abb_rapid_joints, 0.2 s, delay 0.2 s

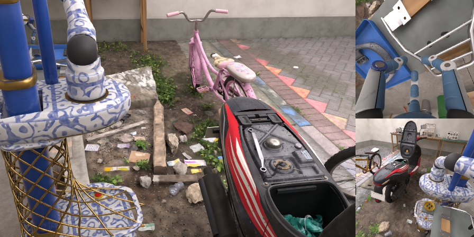R joints -83 63 74 71 -68 93 -47, -151 515 186, 20 6 -98, -94 -27 -21, 35, tips 0 -26 147, 22 12 147, -22 12 147. Torso joints 477. Base. Camera -37 -1244 705, 31 82 -49, 94 -33 3
MoveAbsJ [-83.3,62.9,73.8,71.0,-68.0,93.2,-46.8], vmax, fine, tool0;
g_MoveTo 35.0;
Set_thumb [0.0,-26.2,146.9];
Set_index [21.9,12.4,146.8];
Set_middle [-21.9,12.3,146.7];
Set_torso [476.7];
Set_base [0.0,0.0,0.0];

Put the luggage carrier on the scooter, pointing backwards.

MoveAbsJ [-83.2,60.4,72.8,79.4,-61.2,92.1,-19.5], vmax, fine, tool0;
g_MoveTo 36.4;
Set_thumb [0.0,-26.2,147.1];
Set_index [22.8,13.0,147.2];
Set_middle [-22.9,12.6,147.0];
Set_base [0.0,0.1,0.0];
